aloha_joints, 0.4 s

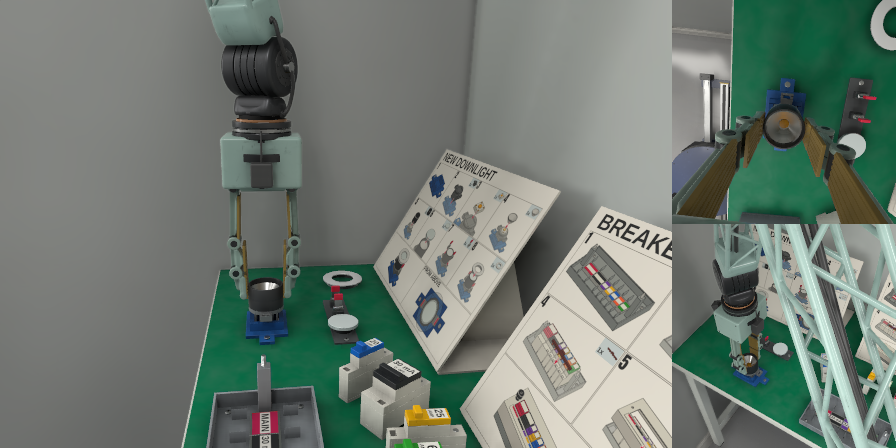R joints 35 44 112 0 24 148, 615 -406 80, -1 0 -100, -3 -100 0, 56. Torso joints 164. Base. Camera -162 -405 399, 95 -14 -27, -15 -99 1
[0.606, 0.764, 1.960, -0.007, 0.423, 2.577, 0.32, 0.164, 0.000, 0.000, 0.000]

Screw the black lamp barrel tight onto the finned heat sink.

[0.606, 0.761, 1.968, -0.009, 0.409, 2.924, 0.38, 0.164, 0.000, 0.000, 0.000]
